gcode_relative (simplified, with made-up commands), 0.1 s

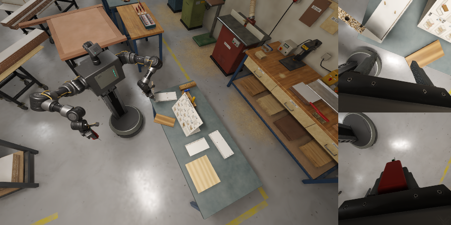R 505 -421 497, -1 1 -100, 99 -15 -1, 42. L 450 257 254, 8 30 -95, 97 -25 1, 87. Base. Camera 1166 -321 1575, -30 37 -88, 74 67 4

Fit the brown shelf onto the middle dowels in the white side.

T1 G91 G1 X0.0 Y0.0 Z0.0 A0.0 B0.0 C0.0 S32.3
T2 G91 G1 X4.3 Y-13.1 Z-12.9 A-2.8 B-1.8 C-1.0 S86.7
